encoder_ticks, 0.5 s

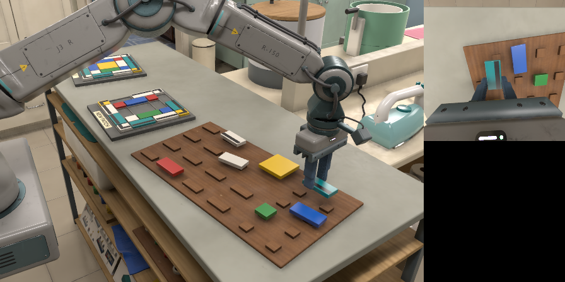R joints 5 59 -28 64 27 63 46, 682 -219 57, 0 0 -100, -98 -18 0, 31. Torso joints 533. Base. Camera 158 -732 561, 41 76 -51, 88 -48 0
2110,2723,1725,2773,2360,2766,2567,31,533,0,0,2048

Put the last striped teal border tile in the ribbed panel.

1995,2616,1788,2943,2291,2679,2296,21,533,0,0,2048
